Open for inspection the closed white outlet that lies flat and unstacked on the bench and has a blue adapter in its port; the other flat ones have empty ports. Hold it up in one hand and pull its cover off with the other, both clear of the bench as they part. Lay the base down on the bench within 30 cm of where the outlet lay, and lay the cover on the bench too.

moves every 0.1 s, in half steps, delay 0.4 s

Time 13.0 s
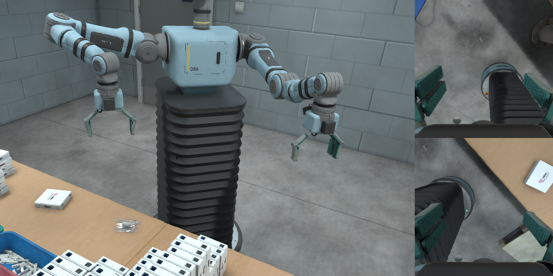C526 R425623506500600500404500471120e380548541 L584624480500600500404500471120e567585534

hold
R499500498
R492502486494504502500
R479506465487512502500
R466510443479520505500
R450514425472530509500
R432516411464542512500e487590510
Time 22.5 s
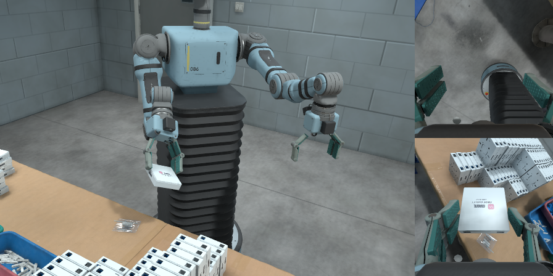C526 R476625460514564425425458450078e458632541 L584624480500600500404500471120e567585534

R568476492509460508500 L497498500500500500475
R570476493508458507500 L490496493497500502500
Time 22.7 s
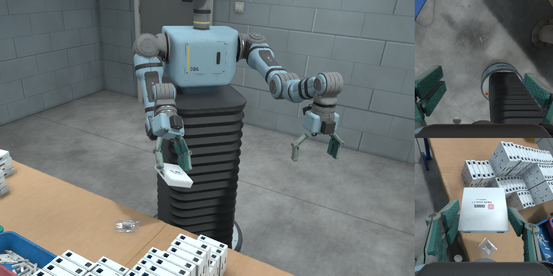C526 R483623459522567429434457439078e462629537 L584624480500600500404500471120e567585534

R568476494506460508500 L478490484491502504500
R568476494506460508500 L453480467483504510500
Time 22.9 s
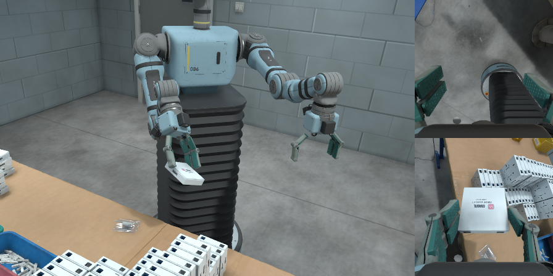C526 R490620458529569434445456429078e465625532 L584624480500600500404500471120e567585534

R567476493506460508500 L434470454476504515500
R567476493506458508500 L415462446470504520500
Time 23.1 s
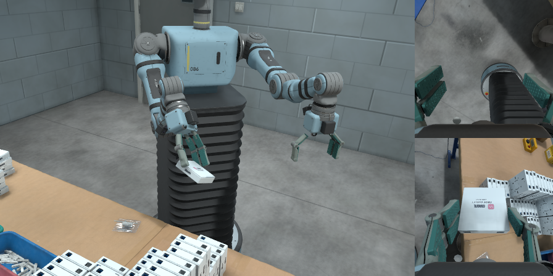C526 R499618457537573443460457419078e468621528 L583624479500600499404500471106e567585534

R567476493506460508500 L407454445468504521500
R567474493505460506500 L402448448468506524500
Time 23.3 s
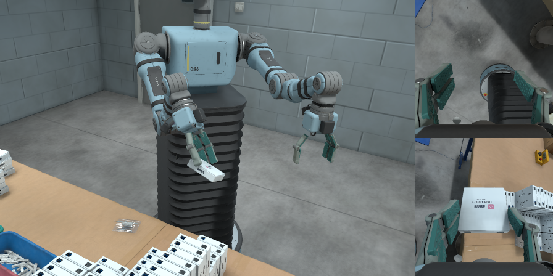C526 R506615456541576450473458413078e471616524 L579622476497600494404495472095e565586534

R565474494505462506500 L403444453469506525500
R561476495505464506500 L408446463472506526500
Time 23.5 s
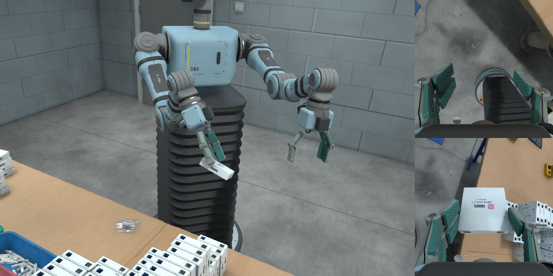C526 R511614455545578456484459410078e474610520 L573619472492599487404489474095e563586533

R555478494505468506500 L417448472475508523500
R539482496502476503500 L439460481481506519500
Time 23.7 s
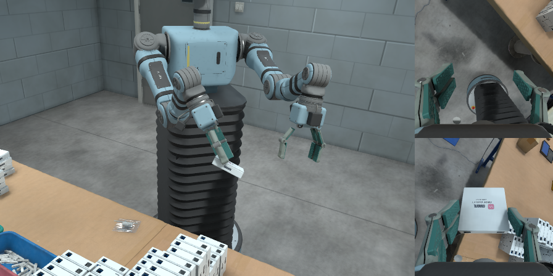C526 R518612455547581465498461408078e476603516 L563614466486596476405480477095e559586533

R524488499501486502500 L459474488488504514500
R513492500500494500500 L479488495
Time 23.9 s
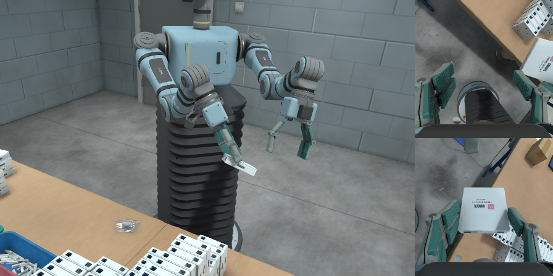C526 R524609454549583473512463408078e478596513 L554609462477592467406470482095e556586532

R506496501500498500500
hold
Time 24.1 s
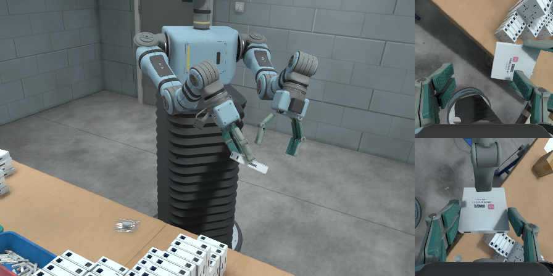C526 R530608453549585481523466409078e480589511 L546604459470587460408462487095e554586532

hold
L495506496498500501497
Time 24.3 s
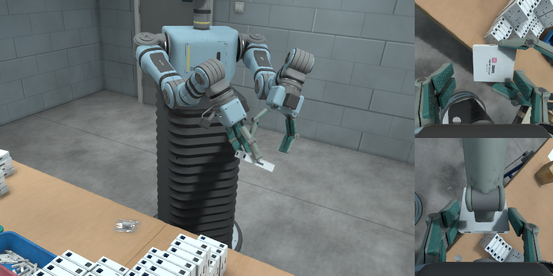C526 R532607453550585483527466410078e480587510 L542601458466584458410458489095e553586532

L488512491
L482522486
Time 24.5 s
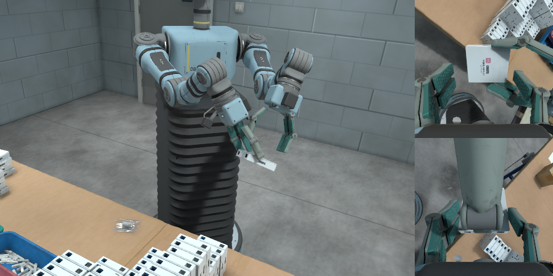C526 R532606453550585483527466410078e480587510 L542601458466584458410458489095e553586532

L479528481
L483526483498500501500
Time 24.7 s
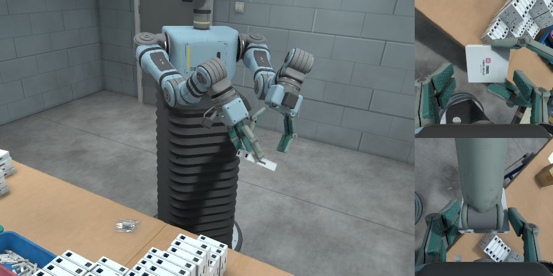C526 R532606453550585483527466410078e480587510 L542601458466584458410458489095e553587532

L489518488
hold
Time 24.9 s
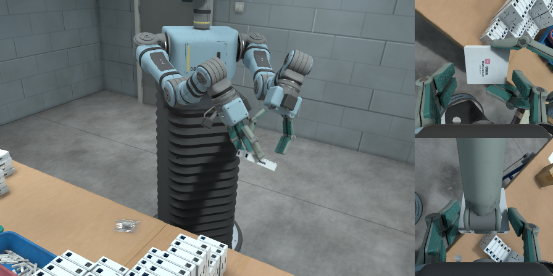C526 R532606453550585483527466410078e480587510 L541603457465584457410457489092e552587532

L499502498
L500500500
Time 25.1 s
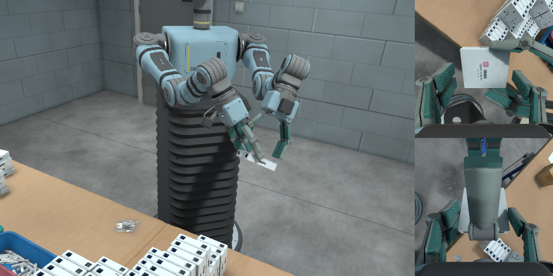C526 R532606453550585483527466410078e480587510 L538606455465584458410457489092e551587532

hold
L500500500500500500482
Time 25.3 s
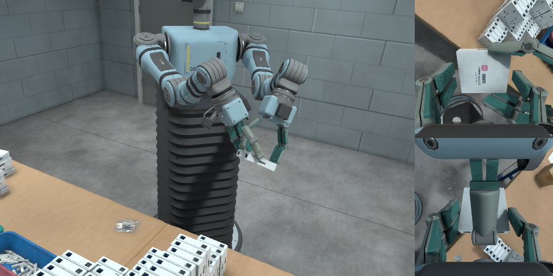C526 R532606453550585483527466410078e480587510 L537608454464583457411456490092e551587532

hold
hold
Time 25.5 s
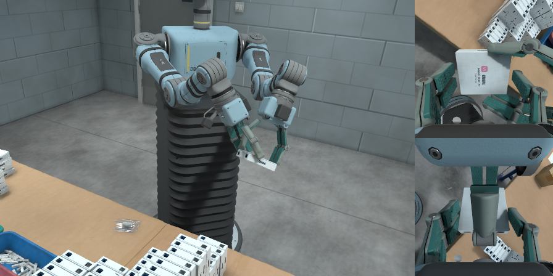C526 R532606453550585483527466410078e480587510 L537608454465583457411457490092e551587532

hold
hold
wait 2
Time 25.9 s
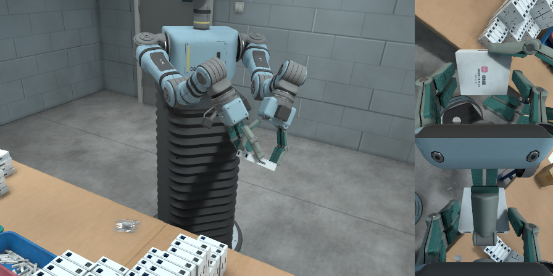C526 R532606453550585483527466410078e480587510 L537608454465583457411456490092e551587532

hold
R499502498 L501496504
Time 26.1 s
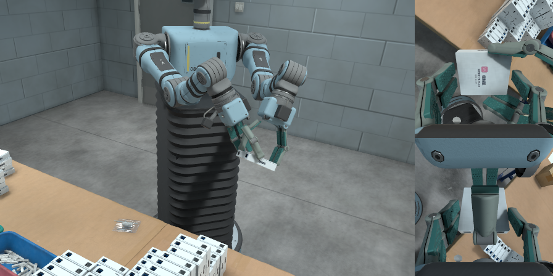C526 R532606453550585483527466410078e480587510 L537608454465583457411456490083e551587532

R496504498 L502492506
R495508496 L503486508
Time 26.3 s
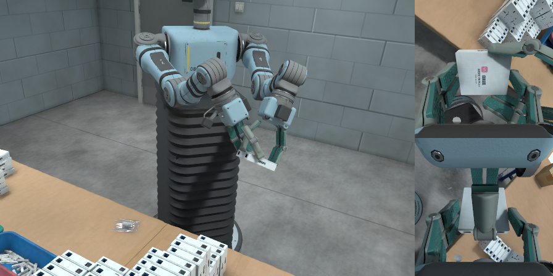C526 R532606453550585483527466410078e480587510 L537608454465583457411456490082e551587532

R495510496 L506486508
R495512494 L507482510
R495512494 L507482510
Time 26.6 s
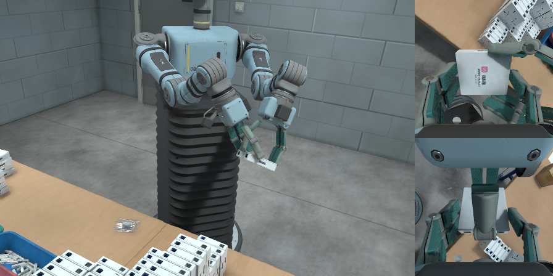C526 R532607453550585483527466410078e480587510 L538608454465583457411457489082e551588532

R496506495 L505488506
R498504497 L504490505
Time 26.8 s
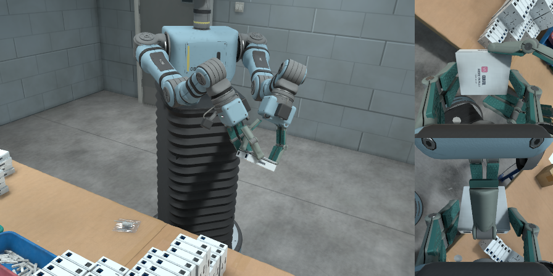C526 R532607453551584484527466410078e479587510 L538607455465583457410457489082e551587532

R499502498 L502494503
hold
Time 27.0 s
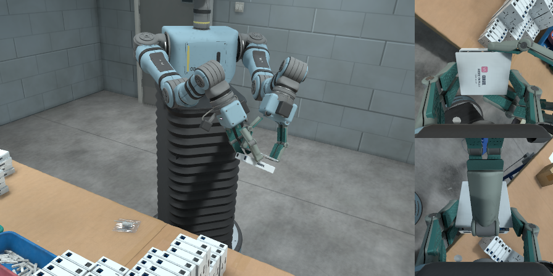C526 R531608452550585484527466410078e479587510 L539605455465583457411457490082e552587532

hold
hold
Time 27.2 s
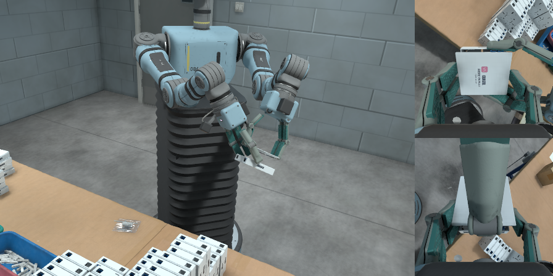C526 R531609452550585483527466410078e479588510 L539604456465583457411456490082e552587532

R486498498
R470500493
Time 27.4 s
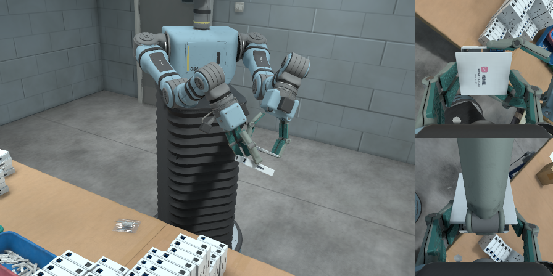C526 R531609452550585483527466410078e479588510 L539604456465583457411457490082e552587532

R444504484500502497500
R420510479500506497500
R403522483502516493500
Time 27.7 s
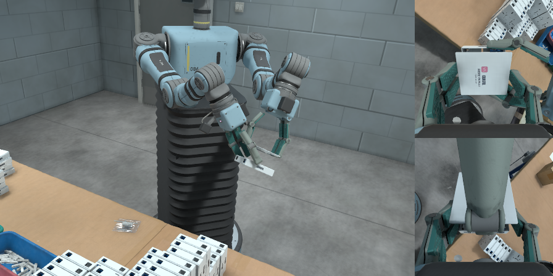C526 R531609452550585483527466410078e479588510 L539604456465583457411456490082e552587532

R390534489503526488500
R391542494505532484500
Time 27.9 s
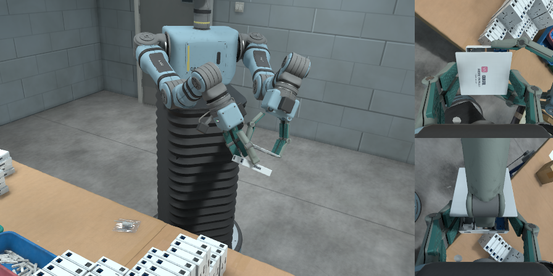C526 R525609450550585482526466410078e475590509 L540604456464583457411456490082e552587532

R390546496505534484500
R393546497507534482500
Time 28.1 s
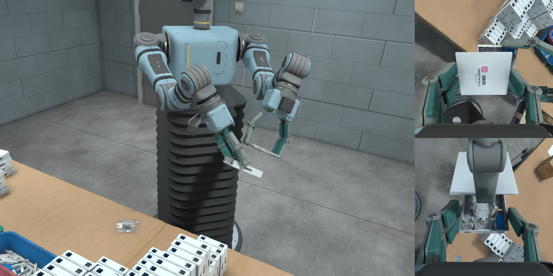C526 R518610448551584481523465409078e469595508 L539604456464583457411456490082e552587532

R393544497505534484500
R390544496505536484500
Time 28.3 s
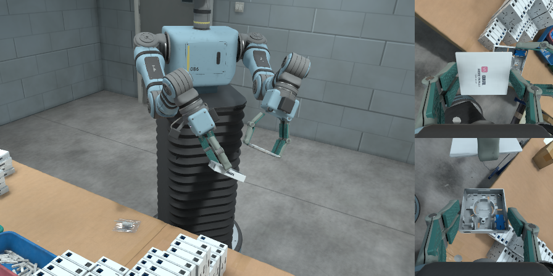C526 R507614447553581476511465407078e460603510 L539604456464583457411456490082e552587532

R390546496505536484500
R390546496504536482500
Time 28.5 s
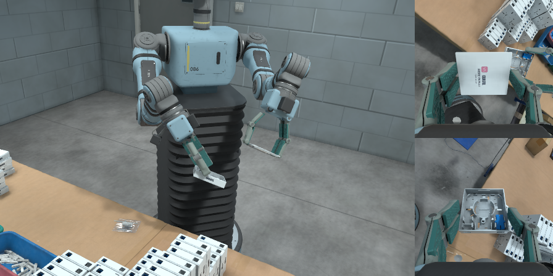C526 R496619447555578470498466406078e449610512 L539604456464583457411456490082e552587532

R389546495504538482500
R392542495504536482500
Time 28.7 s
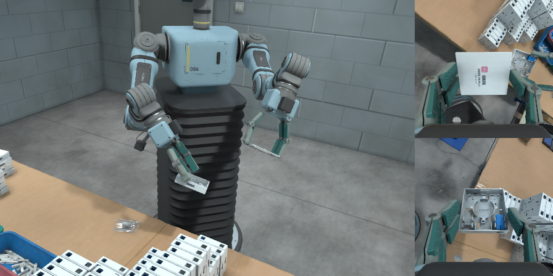C526 R485623446555576465484468406078e438614516 L539604456464583457411456490082e552587532

R390544496504538482500
R392544498503536483500
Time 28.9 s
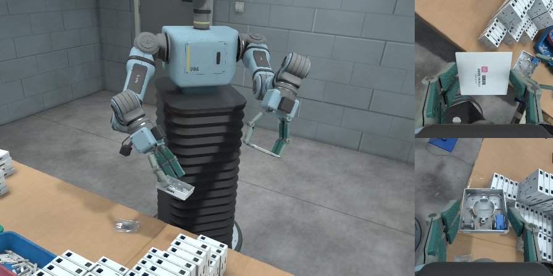C526 R474628446555573459470472409078e426617521 L539604456464583457411456490082e552587532

R392544498504536485500
R390544496504536485500
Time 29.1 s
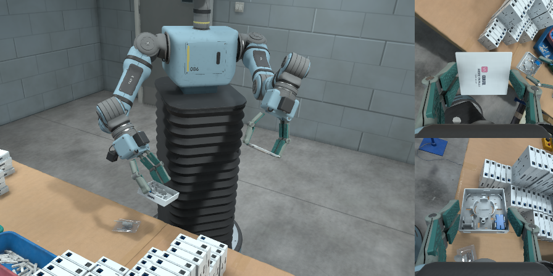C526 R462632445554570453456476413078e416617527 L539604456464583457411456490082e552587532

R390544496504538485500
R390544496503538483500
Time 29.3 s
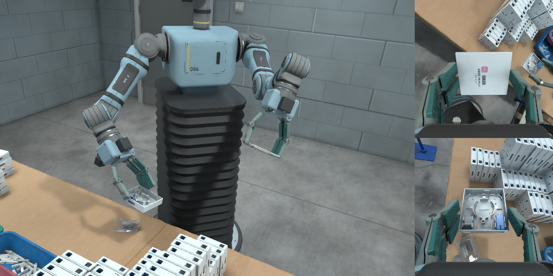C526 R448638445552566446441481421078e406616533 L539604456464583457411456490082e552587532

R395546496504536485500
R403556497505534486500
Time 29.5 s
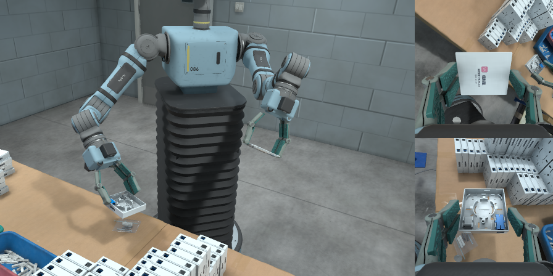C526 R440641445550565442434485427078e400613537 L539604456464583457411456490082e552587532

R420568497503528490500
R452580498501518494500
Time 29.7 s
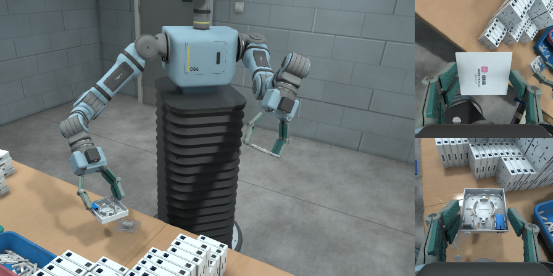C526 R429646444546562437424491436078e395611541 L539604456464583457411456490082e552587532

R483576500
R500560503
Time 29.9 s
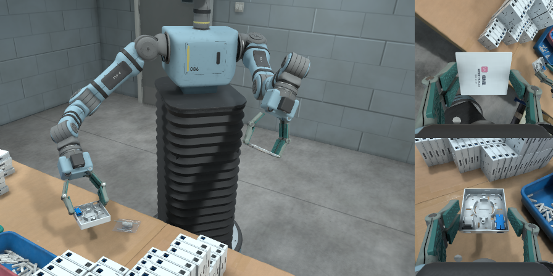C526 R416652443541560431415498448078e393610543 L539604456465583457411456490082e552587532

R504536502
R506518501
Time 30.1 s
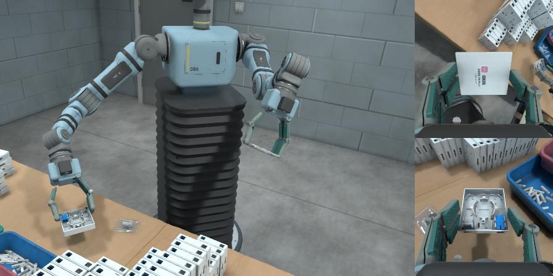C526 R410658443538559429412501453078e395612543 L539604456465583457411456490082e552587532

R503506500501500502521
hold
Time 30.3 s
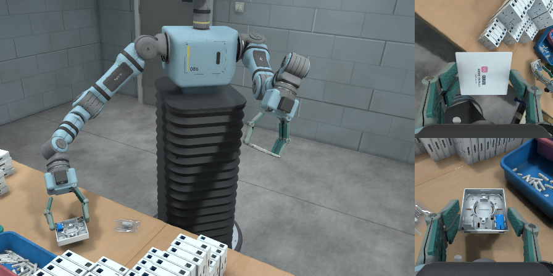C526 R409665443537559428411501454078e399615541 L539604456465583457411457490082e552587532

hold
hold
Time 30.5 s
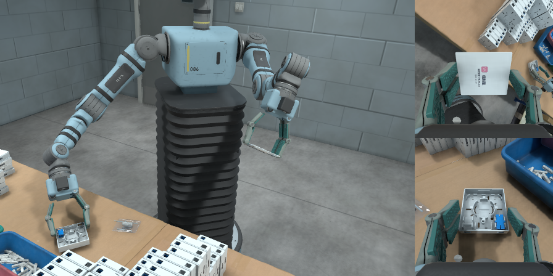C526 R409668443537559428411500454078e400616541 L539604456465583457411457490082e552587532

hold
hold
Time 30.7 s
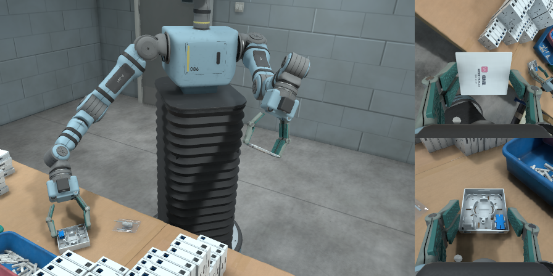C526 R409669443536560429411500455086e400616541 L539604456465583457411457490082e552587532

R500488500
R503470500
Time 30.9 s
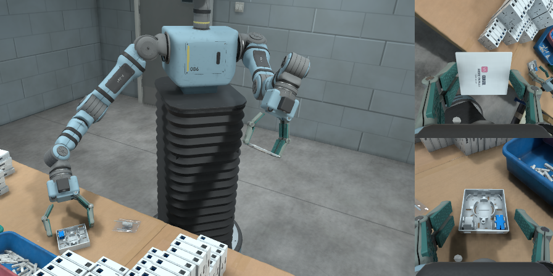C526 R410669443536560429411500454099e400616541 L539604456465583457411457490082e552587532

R508444501500498500500
R521424502500494503500
R551420502499482506500
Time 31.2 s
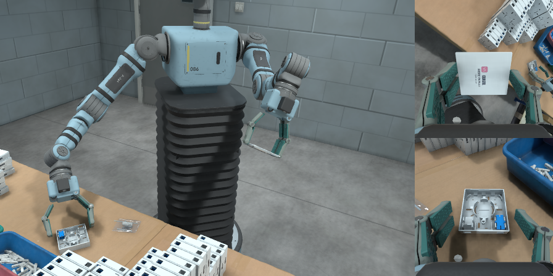C526 R410668443536560429411500455099e400616541 L539604456465583457411457490082e552587532

R582430504500472510500
R601438505500466513500
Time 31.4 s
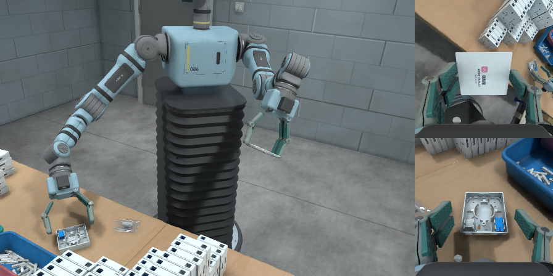C526 R410663443536560429411500455099e397614543 L539604456465583457411456490082e552587532

R606442506501464514500
R606444506500462513500
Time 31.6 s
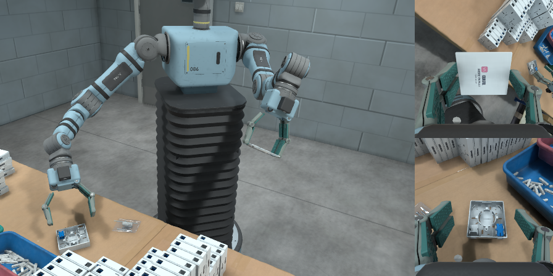C526 R416653444539561431414497448099e394611543 L539604456465583457411457490082e552587532

R605444507500462513500
R605444507500462513500
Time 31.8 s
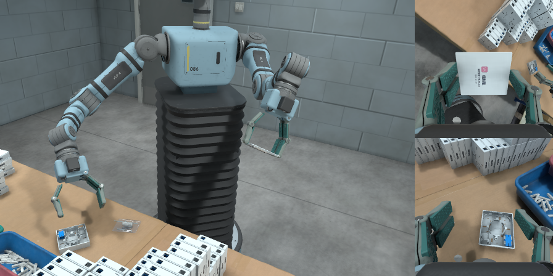C526 R424649444542563435419493441099e395611542 L539604456465583457411457490082e552587532

R605444507501464514500
R606444506501464514500
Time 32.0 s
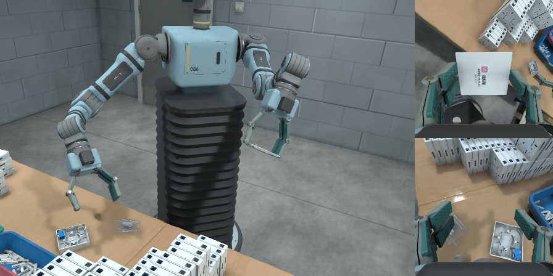C526 R435643445546565440427489432099e398613538 L539604456465583457411457490082e552587532

R606444506501464514500
R606442506500462513500
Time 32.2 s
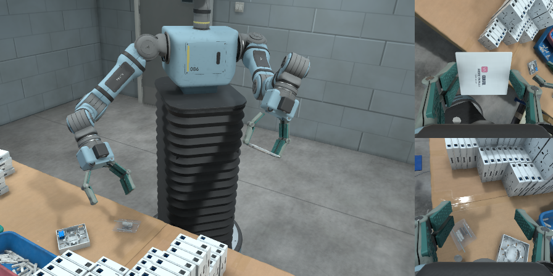C526 R445637446550568446437486423099e404614533 L539604456465583457411457490082e552587532

R605442507500464513500
R605444507499464516500
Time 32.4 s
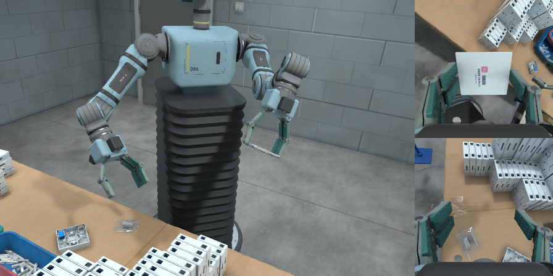C526 R456632446552571452448482417099e412615527 L539604456465583457410457490082e552587532

R603444508499464516500
R603444508501464514500
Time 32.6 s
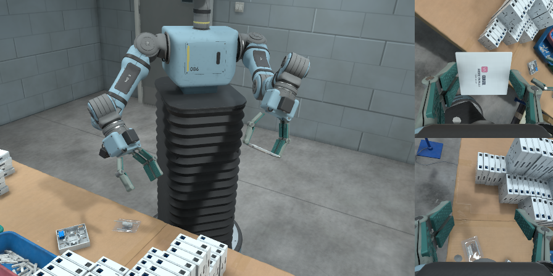C526 R466626447554573459460480411099e423615521 L539604456465583457411457490082e552587532

R603444508501466514500
R602444507499466516500
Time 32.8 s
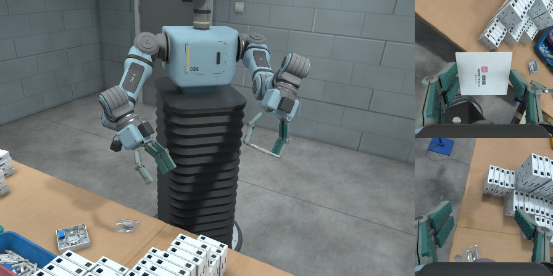C526 R477621447555576466473478406099e434612515 L539604456465583457411457490082e552587532

R602442507498466514500
R602448509498470514500
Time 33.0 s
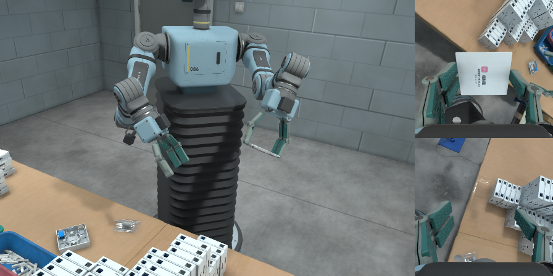C526 R487615448555579473487477404099e445606510 L539604456465583457411457490082e552587532

R598456512498474511500
R595470514498482507500
